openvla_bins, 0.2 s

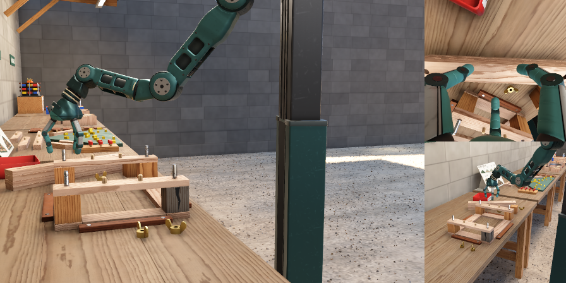R -468 22 1449, 0 99 12, 94 -4 35, 89, tips 0 -53 153, 46 26 152, -45 26 152. Base. Camera 306, 0 -99 -13

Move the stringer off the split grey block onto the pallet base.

142 109 101 128 106 124 152 128 128 128 128 128 128 128 128 128 128 128 128
